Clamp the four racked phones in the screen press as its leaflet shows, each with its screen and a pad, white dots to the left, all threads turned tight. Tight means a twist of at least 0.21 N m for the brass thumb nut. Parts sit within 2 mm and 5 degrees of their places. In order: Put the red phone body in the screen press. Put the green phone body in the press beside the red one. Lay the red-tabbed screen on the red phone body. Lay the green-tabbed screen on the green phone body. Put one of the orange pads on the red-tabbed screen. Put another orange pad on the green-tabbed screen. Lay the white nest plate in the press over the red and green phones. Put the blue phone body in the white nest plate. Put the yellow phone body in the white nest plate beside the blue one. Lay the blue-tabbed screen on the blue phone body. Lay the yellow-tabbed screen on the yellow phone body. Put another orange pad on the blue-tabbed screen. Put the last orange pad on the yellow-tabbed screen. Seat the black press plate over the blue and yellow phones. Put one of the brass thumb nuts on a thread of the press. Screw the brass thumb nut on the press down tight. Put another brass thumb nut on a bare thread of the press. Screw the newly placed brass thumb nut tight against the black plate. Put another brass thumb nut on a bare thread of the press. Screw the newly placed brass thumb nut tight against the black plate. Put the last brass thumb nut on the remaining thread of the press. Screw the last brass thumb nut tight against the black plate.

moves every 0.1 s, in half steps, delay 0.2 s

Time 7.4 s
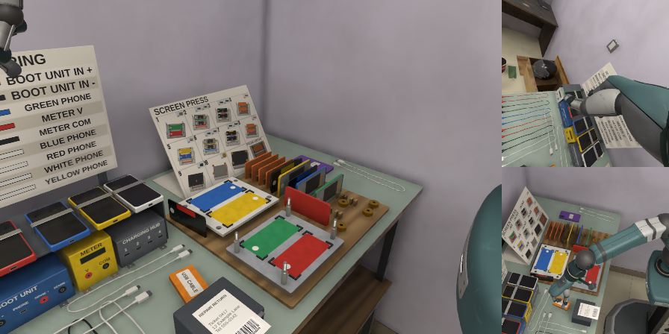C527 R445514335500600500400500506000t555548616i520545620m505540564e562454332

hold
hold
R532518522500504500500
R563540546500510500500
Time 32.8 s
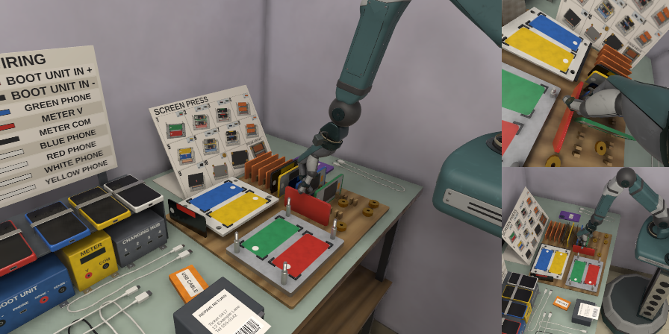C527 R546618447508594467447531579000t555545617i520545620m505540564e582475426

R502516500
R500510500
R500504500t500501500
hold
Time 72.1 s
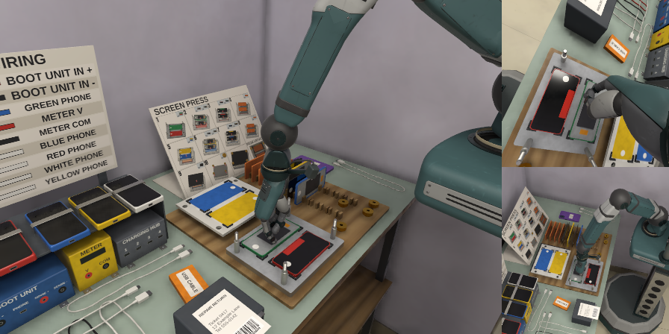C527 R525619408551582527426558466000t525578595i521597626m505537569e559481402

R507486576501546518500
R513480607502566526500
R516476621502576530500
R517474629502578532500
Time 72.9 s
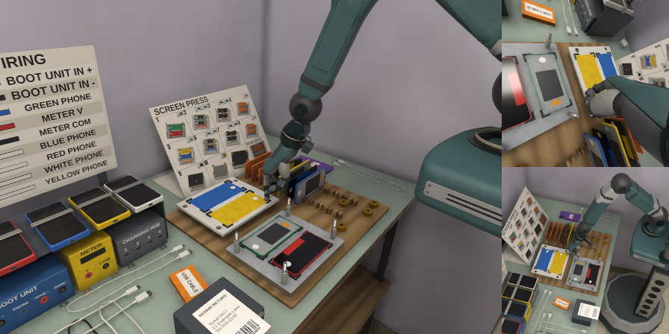C527 R528613440534594496410534528000t526580594i521603625m505537569e571474420

R518486583504542522500
R511492549503524512500
hold
hold
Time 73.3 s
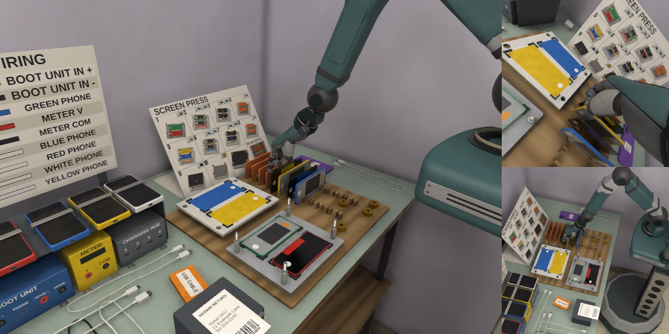C527 R530609460510599488425516564000t526580594i521603625m505537569e578473429

R502500502500500500500
R500504504
R493520509
R487538513
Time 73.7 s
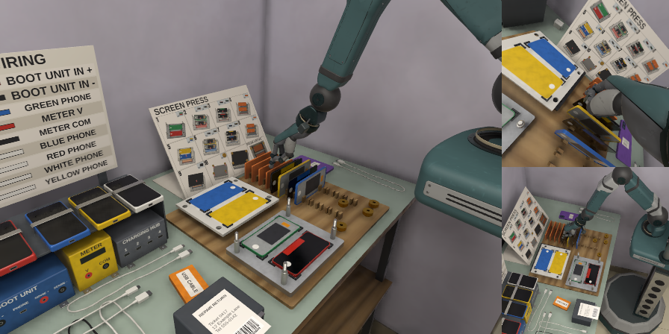C527 R531609463508599488427514567000t526580594i521603625m505537569e579473430

R489544511
R494540506500500502500
R500530504
R504520504502500500500
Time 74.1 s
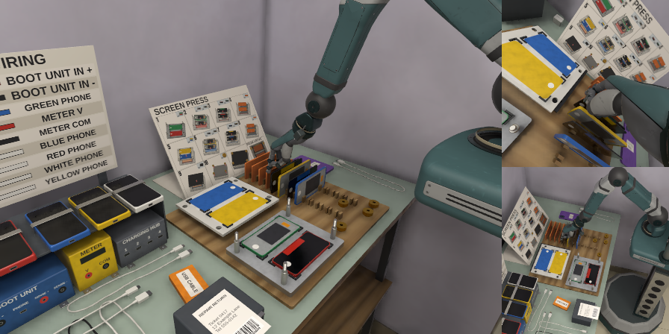C527 R529615465508599487427515567000t526580594i521603625m505537569e575478433

R507510508
R509504509
R511500509
R513500511502500498500
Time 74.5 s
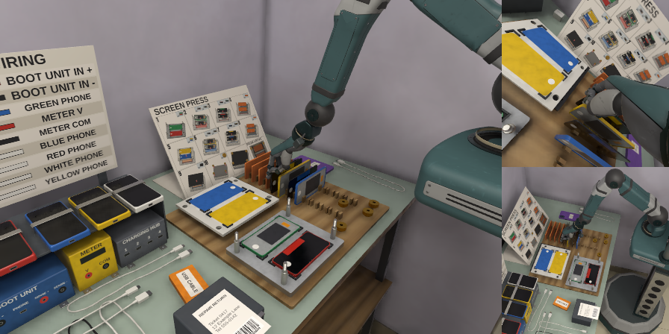C527 R529620466508599488427514567000t526580594i521603625m505537569e573482435

R515500515
R519500521504500498500
R522498523
R522498525504500498500
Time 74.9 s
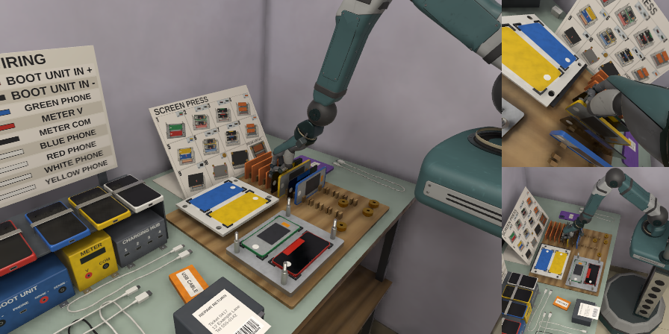C527 R531620468509599489427514567000t526580594i521603625m505537569e574482437

R522500525504498496500
R522500525
R522500523502500496500
R522500525504500498500
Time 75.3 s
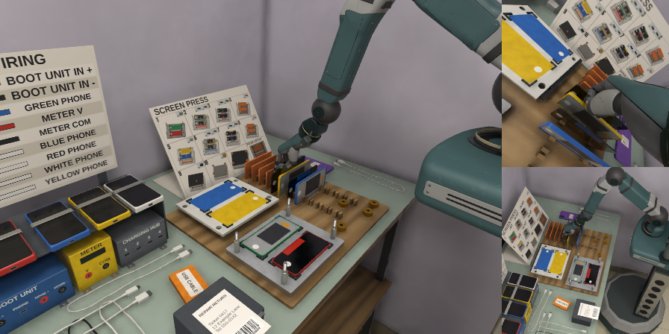C527 R536620473511599492427513567000t526580594i521603625m505537569e576481439

R522500525504500498500
R522500523
R515500515502500498500
R506496506
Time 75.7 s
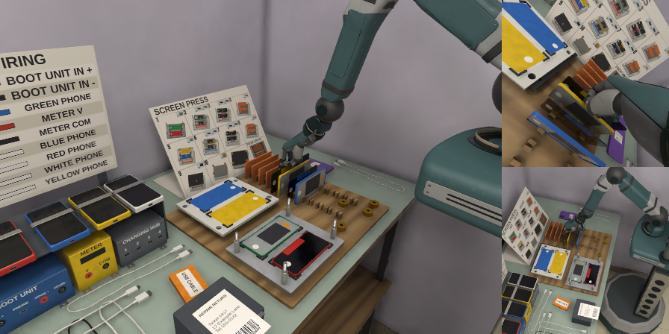C527 R540620478513599494427513567000t526580594i521603625m505537569e579482441

R500484498
R496468496
R498454498
R500450500
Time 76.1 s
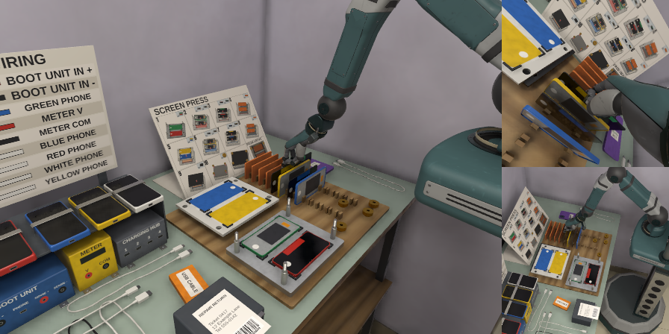C527 R542619480513599495427513567000t525580594i521603625m505537569e580480442

R500466500
hold
hold
hold
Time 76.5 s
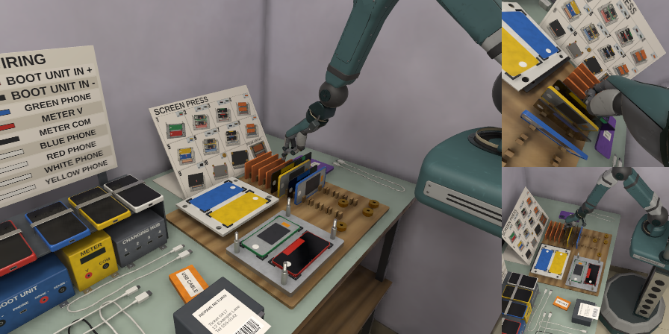C527 R541610479513599495427513567000t525580594i521603625m505537569e584474437

hold
R508502532506500502500t496487513i503495500m500499516
R519504567514500501500t490447530i503489500m501520551
R527506594520498503500t490449529i502489500m501531553
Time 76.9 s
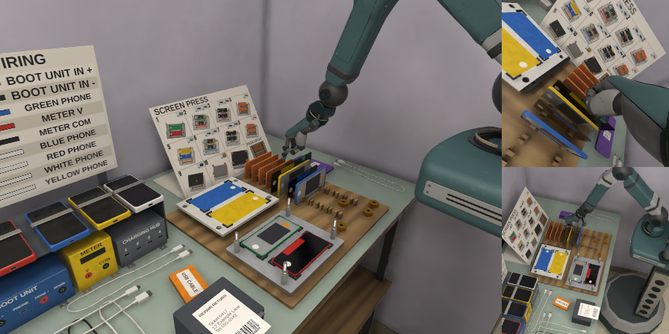C527 R541610479513599495427513567000t525580594i521603625m505537569e584474437

R531506602524498500500i501489500
R528504590522498500500t497484504i500488500
R523504571518498501500t499490501i500489500
R515504541t500489500i500489500
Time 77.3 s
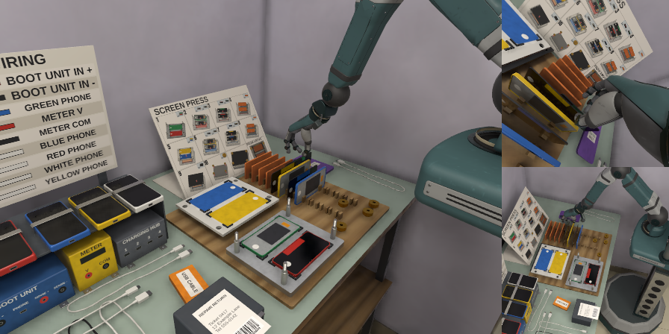C527 R546611496512599507427504568030t516531624i524590625m506563624e586478444

R507500516504500500500t500498500i500488500
Rt500505500i500488500
R502500500t501510498i500499499m500497498
Rt500504500i500496500m500500499
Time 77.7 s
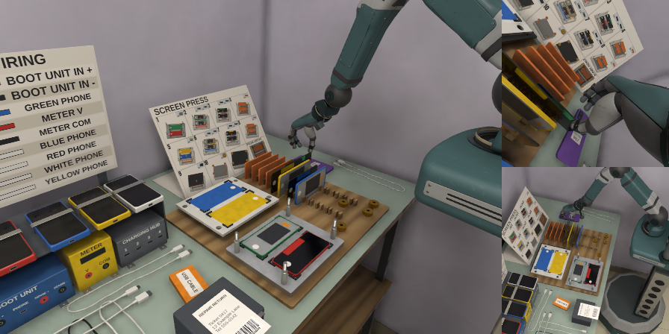C527 R548611506512598515426499567036t515520625i524575626m506567626e588481448

Rt500501500
Rm500501501
hold
hold
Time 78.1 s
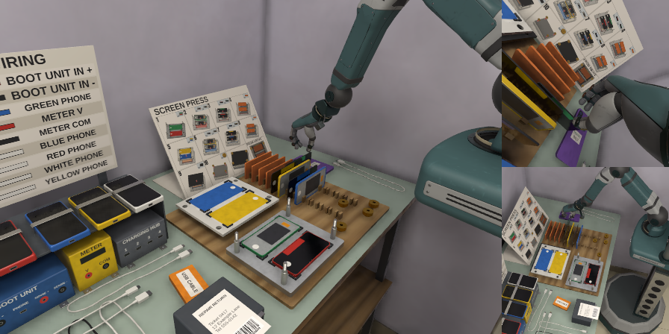C527 R549611506512598515426499567025t515527625i524569626m506566624e588481448

hold
R496524498500498498500
R494546496498496496500
R496552496
R498540498
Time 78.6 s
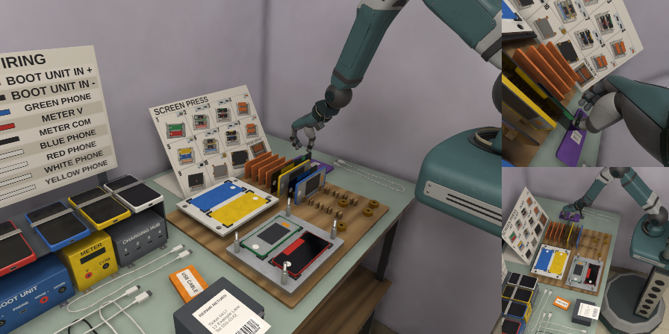C527 R549613506512598515426499567025t515527625i524567626m506567625e587482449

R500522498
hold
hold
hold
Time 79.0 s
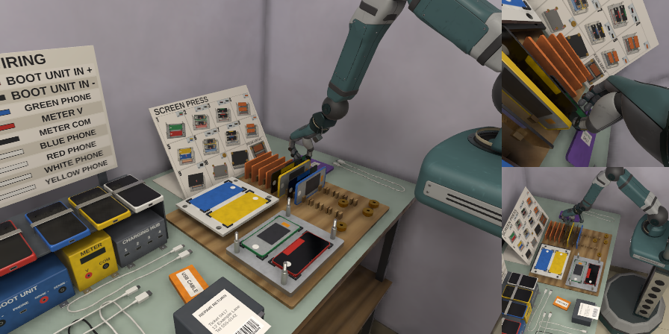C527 R548621506514598514425501566025t515527625i524567626m506566625e585488452

Rt500506500i500494500m500495500
hold
Rt500505500i500494500m500495500
Rt500505500i500494500m500495500
Rt500505500i500494500m500495500
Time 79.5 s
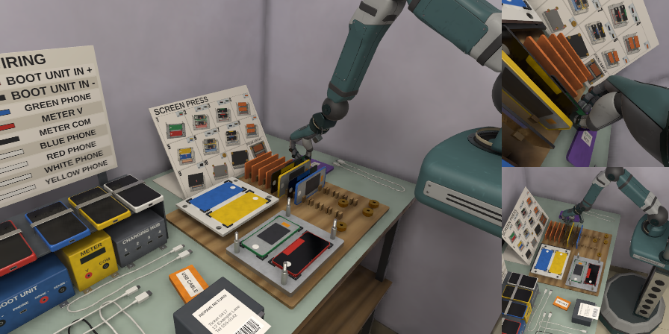C527 R548621506513598514425501566015t516532625i524562626m506562625e585488452

Rt500505500i500494500m500495500
Rt500505500i500493500m500495500
Rt499505500m500495500
R500488500i500497499m500497500
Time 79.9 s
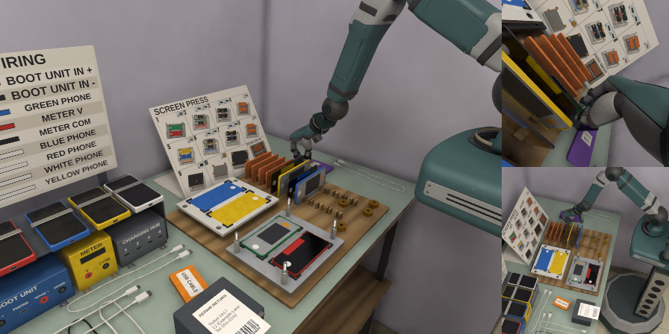C527 R548621506513598514425501566003t516537625i524555626m506556625e585488452

R500466500t500505498i499496498m500499499
R500436500t501509496i498495498m500498498
R500412500t502513495i499496498m500497498
R495404486494500498500
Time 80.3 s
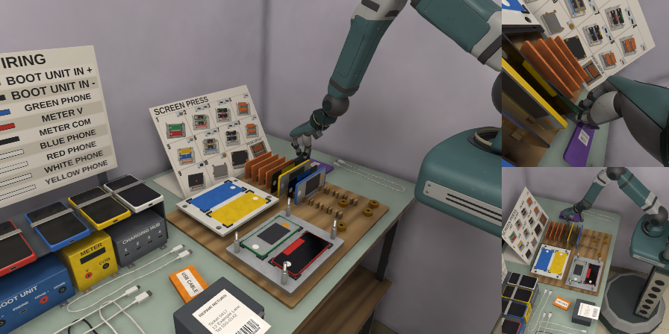C527 R548617506513598514425501566000t515538625i524551626m506553625e586486451

R484410465486500497500t502512496
R468432440476500494500
R456464417469500488500
R449490403465498484500
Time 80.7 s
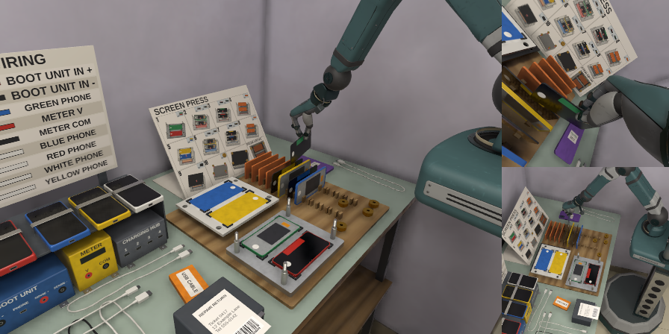C527 R546598501515599509425505566000t515538625i524550625m507553625e591473441

R445500398465498482500
R443504396465500480500
R443504394466500476500
R443506394468498474500
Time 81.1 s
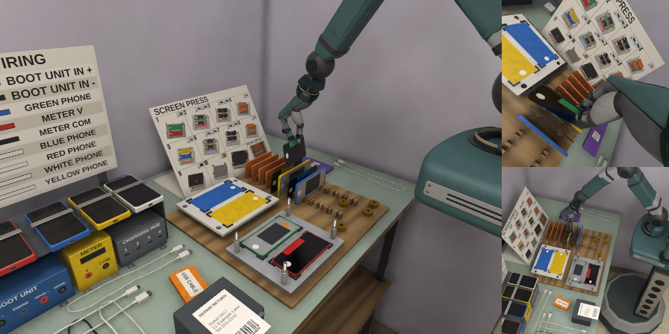C527 R536595480525596485426529561000t515539625i524550625m507554625e587469433

R443506394472498472500
R442506392476498470500
R442506392478498467500
R445510394482498467500
